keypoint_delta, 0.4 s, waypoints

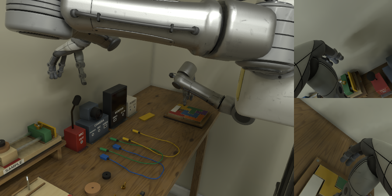R 261 555 1286, 0 100 0, 48 1 88, 76, tips 11 4 134, 26 96 135, 7 97 136, -11 45 68. L -250 292 822, 0 100 0, 91 0 -42, 104, tips 9 10 133, 25 -112 135, 6 -113 135, -11 -113 131. Base. Camera 621, 2 40 92, 100 -6 0

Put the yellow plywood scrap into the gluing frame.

R563451530498500496503499503t500501500i500500500m500500500r500498503 L501500500499500501499499501 B501501500
